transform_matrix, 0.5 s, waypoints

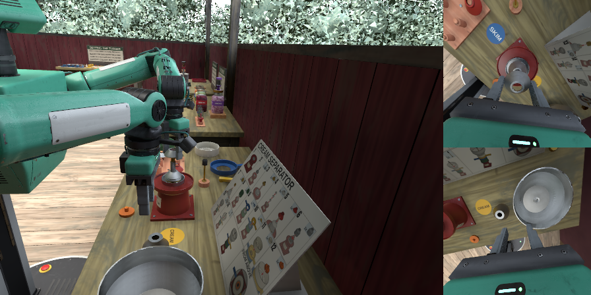R 456 -294 210, 0 -1 -100, -7 -100 1, 41. L 499 3 202, 0 0 -100, 66 -75 0, 55. Base. Camera 532 -791 537, 15 92 -37, 99 -13 6
right matrix: 0.998 -0.070 0.003 0.456 -0.070 -0.997 -0.009 -0.294 0.004 0.009 -1.000 0.210; gripper: 0.041
left matrix: 0.753 0.658 -0.002 0.499 0.658 -0.753 0.004 0.003 0.001 -0.004 -1.000 0.202; gripper: 0.055
base: 0.000 0.000 0.000

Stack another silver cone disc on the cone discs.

right matrix: 0.998 -0.071 0.004 0.456 -0.070 -0.997 -0.010 -0.294 0.004 0.010 -1.000 0.210
left matrix: 0.753 0.658 -0.002 0.499 0.658 -0.753 0.003 0.002 0.001 -0.004 -1.000 0.148; gripper: 0.052
